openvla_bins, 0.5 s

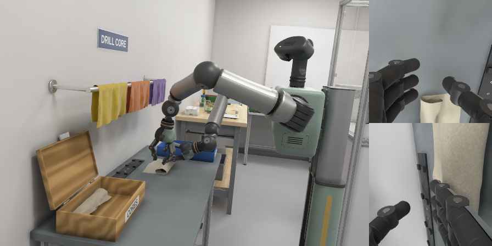R -88 178 1706, -92 31 25, 34 94 8, 26, tips 0 -36 142, 23 8 155, 0 8 155, -23 8 156. L -108 161 1462, -20 96 20, -96 -23 17, 31, tips 0 25 145, 23 -23 147, 0 -23 146, -23 -23 146. Base. Camera 534, 7 -98 -17

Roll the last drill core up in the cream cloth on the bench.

115 128 131 129 129 127 68 128 127 129 128 128 128 128 128 128 128 128 128 128 128 128 128 128 128 62 128 128 128 128 128 128 128 128 128 128 128 128 128 128 128
